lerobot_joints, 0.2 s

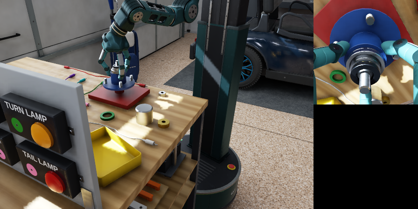R joints 3 12 92 -30 -77 -131, 490 -76 941, 0 0 -100, -61 79 0, 50, tips 0 -33 151, 28 16 151, -29 17 151. Torso joints 835. Base. Camera 1040 665 1308, -63 -61 -49, -70 72 0
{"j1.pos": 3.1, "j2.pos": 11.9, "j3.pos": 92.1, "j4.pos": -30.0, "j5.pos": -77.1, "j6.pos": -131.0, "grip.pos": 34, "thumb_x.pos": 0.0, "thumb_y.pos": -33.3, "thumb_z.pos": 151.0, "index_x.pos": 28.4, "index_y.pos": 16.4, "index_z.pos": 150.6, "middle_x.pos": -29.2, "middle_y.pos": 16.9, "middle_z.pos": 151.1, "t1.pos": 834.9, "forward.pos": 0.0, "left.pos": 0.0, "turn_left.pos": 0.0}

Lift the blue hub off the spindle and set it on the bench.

{"j1.pos": 3.0, "j2.pos": 11.7, "j3.pos": 94.5, "j4.pos": -29.9, "j5.pos": -78.9, "j6.pos": -132.0, "grip.pos": 24, "thumb_x.pos": 0.0, "thumb_y.pos": 8.7, "thumb_z.pos": 126.0, "index_x.pos": -18.6, "index_y.pos": -10.6, "index_z.pos": 112.6, "middle_x.pos": 18.8, "middle_y.pos": -11.1, "middle_z.pos": 111.1, "t1.pos": 835.2, "forward.pos": -0.1, "left.pos": 0.0, "turn_left.pos": 0.0}
